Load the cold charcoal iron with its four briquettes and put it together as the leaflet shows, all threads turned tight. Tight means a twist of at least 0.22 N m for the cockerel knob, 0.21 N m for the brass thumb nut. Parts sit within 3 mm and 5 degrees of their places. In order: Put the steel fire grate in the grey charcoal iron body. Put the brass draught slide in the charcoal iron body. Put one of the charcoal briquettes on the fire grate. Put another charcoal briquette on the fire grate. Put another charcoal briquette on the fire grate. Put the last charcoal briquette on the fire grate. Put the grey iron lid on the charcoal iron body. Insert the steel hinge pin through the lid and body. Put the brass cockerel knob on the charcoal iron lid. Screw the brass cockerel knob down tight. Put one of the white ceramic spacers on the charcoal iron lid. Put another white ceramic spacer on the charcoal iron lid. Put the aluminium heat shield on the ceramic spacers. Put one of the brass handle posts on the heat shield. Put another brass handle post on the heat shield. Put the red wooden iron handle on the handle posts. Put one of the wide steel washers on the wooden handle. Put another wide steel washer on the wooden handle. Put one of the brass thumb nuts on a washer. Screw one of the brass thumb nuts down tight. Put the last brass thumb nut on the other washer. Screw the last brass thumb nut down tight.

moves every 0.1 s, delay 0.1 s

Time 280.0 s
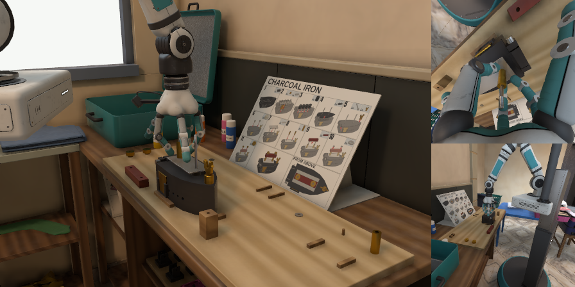C518 R478579486501600500586499551030t500477647i612464629m513519646r487519647l387463630e436428455

R499479499
R499462498
R502450497
R513452488l500500499
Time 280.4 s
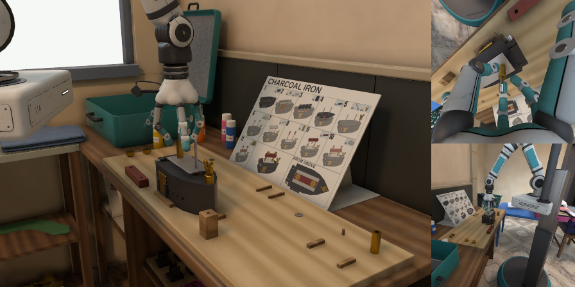C518 R478567486501600500586499551030t500477647i612464629m513519646r486519647l388463630e426422448

R527463478
R540480468l499500499
R548494463
R550501461
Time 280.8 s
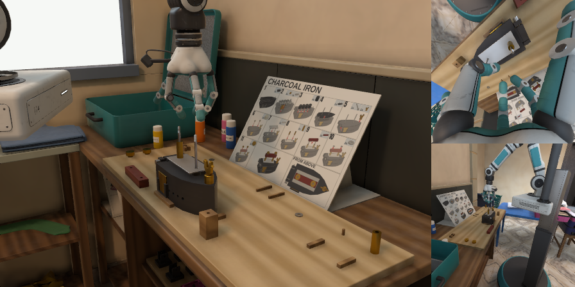C518 R492554475501600501586499551030t500477647i612464629m513519646r486519647l387463629e428421441

R550503460
R550506460
R550509460
R548513461
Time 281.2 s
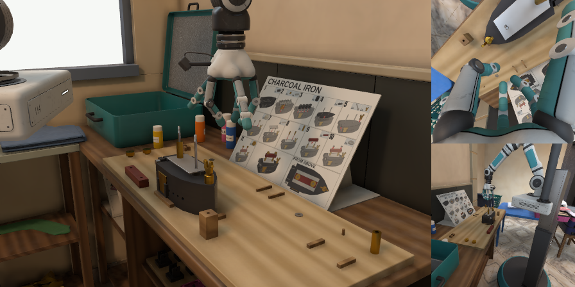C518 R514556458500600501586500551030t500477647i612464629m513519646r486519647l387463629e442427437

R548517462
R548519462
R547519461
R547519462
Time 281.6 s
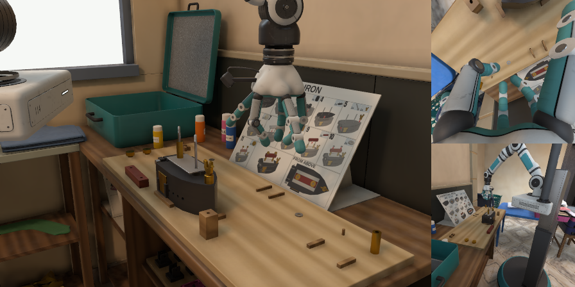C518 R536563441500600500586500551030t500477647i612464629m513519646r486519647l387464629e458439432

R547519462500500500500
R548519462
R547520463
R544521465
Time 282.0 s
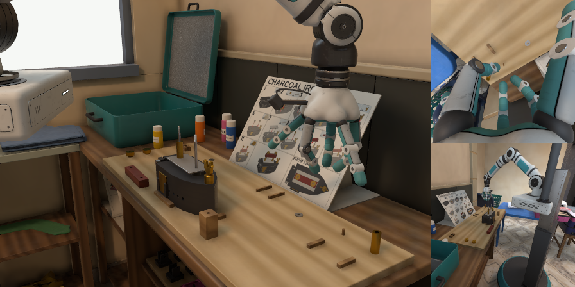C518 R557572425499600501586501551030t500477647i612464629m513519646r486519647l387464629e473457425

R540522468
R528519478
R514515488
R505508496
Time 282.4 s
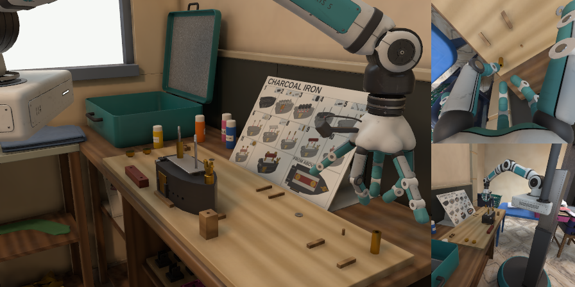C518 R572580413499600501586500551030t500477647i612464629m513519646r486519647l387464629e481475420

hold
hold
hold
hold
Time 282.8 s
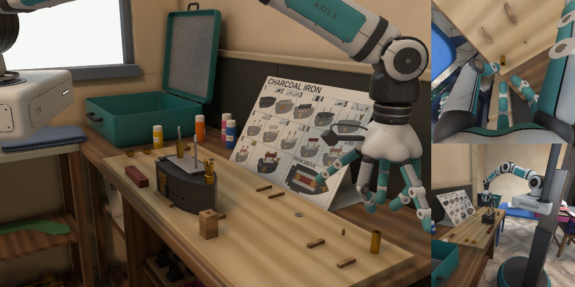C518 R573582412500600500586500551030t500477647i612464629m513519646r486519647l387464629e481475420

R499499499
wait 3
R499507500
R499516500
R499525499
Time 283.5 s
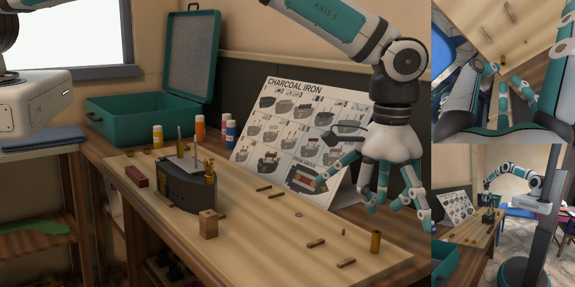C518 R573584412500600500586500551030t500477647i612464629m513519646r486519647l387464629e482478420

R499529499
R499530499
R499526500
R498519500
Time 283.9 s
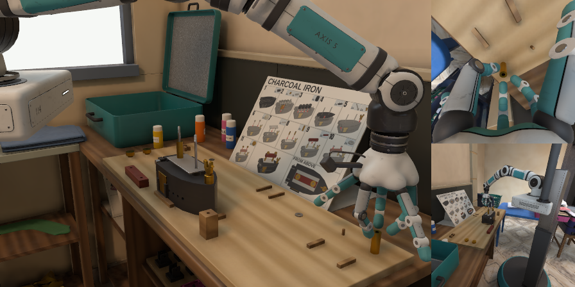C518 R573597412499600500586500551030t500477647i612464629m513519646r486519647l387464629e484487419

R498512500
R499505499
hold
hold
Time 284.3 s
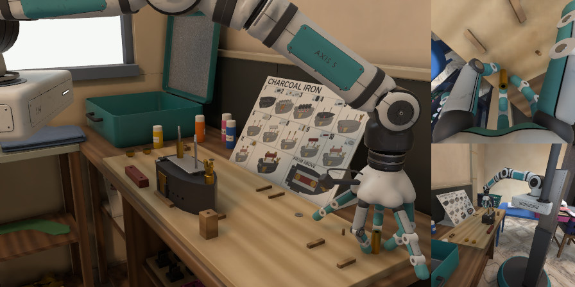C518 R573602412500600500586500551030t500477647i612464629m513519646r486519647l387464629e484489419

hold
Rt500504500m498497500r502497500
Rt500505500m497496500r503495500
Rt500505500m497496500r503495500
Rt500505500m497496500r504495500
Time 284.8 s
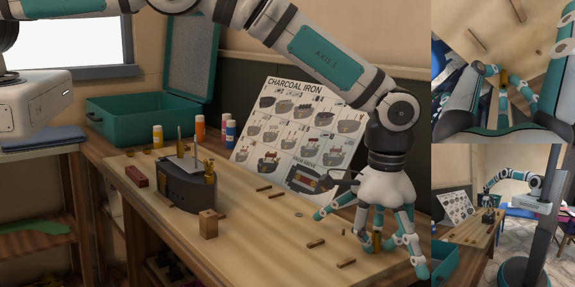C518 R573602412500600500586500551022t500482647i612464629m511516647r489515647l387464629e484489419

Rt500505500m497496500r504495500
Rt500506500m497496500r504495500
Rt500506500m497495500r504495499
Rt500502499m499498499r502497498
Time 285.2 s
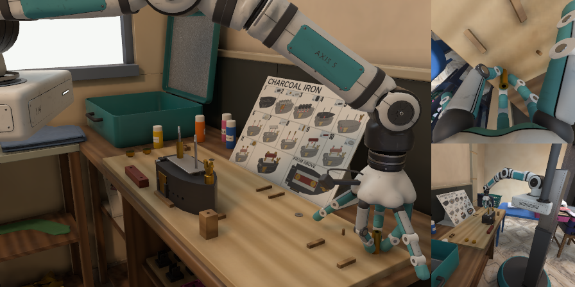C518 R573602412500600500586500551013t500486648i612464629m509513647r492511648l387464629e484489419

Rt500505496i499500501m497496497r503495496l502500502
Rt500508494i494502505m496494495r505493495l506502505
R499499500t500510494m495493495r505493495
Ri494502505l506502505
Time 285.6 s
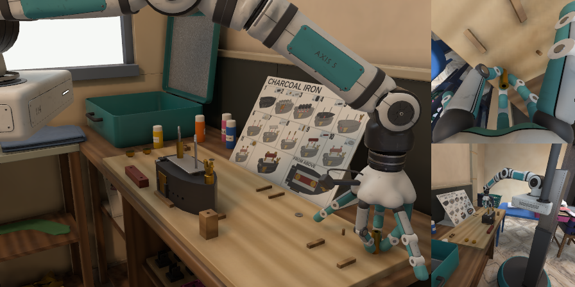C518 R573602412500600500586500551011t500487647i608465633m508512646r492510647l392465633e484489419

Ri494502505l506502505
Ri494502505l506502505
Ri494502504l506502504
Ri494502504m496493496l506502504
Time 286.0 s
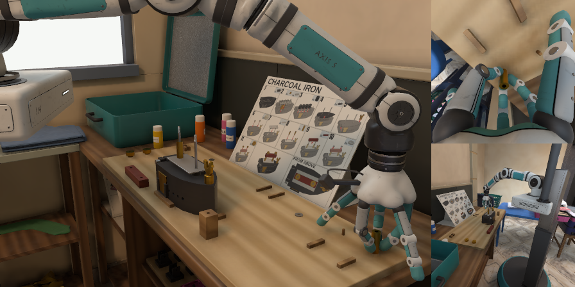C518 R573602412500600500586500551011t500487647i601467639m508512646r492510647l398467639e484489419

Ri494502504l507502504
R499494500i493502504l507502504
R499487500
R499473500l505502503
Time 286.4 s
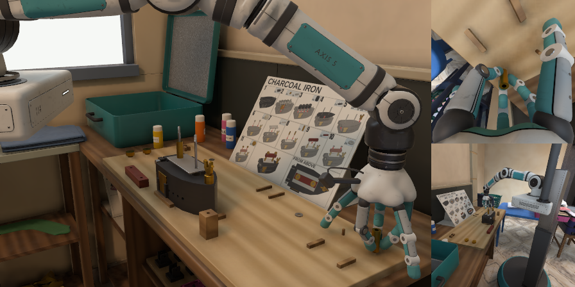C518 R573600412500600500586500551011t500487647i594469643m508512646r493510647l406469643e484487419

R499457499i497501501l504501502
R492449504
R479452512i497501501
R467460520
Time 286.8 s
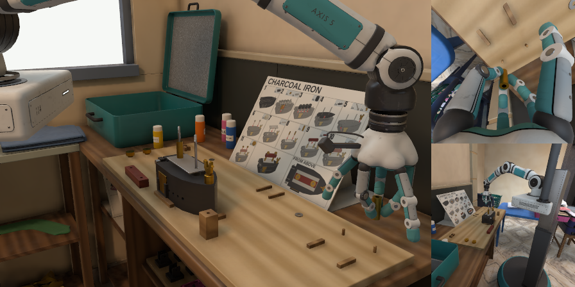C518 R569580415500600500586499551011t500487647i590471644m508512646r493510647l410471645e479469421

R458470526
R452477530
R450480531
R450480531
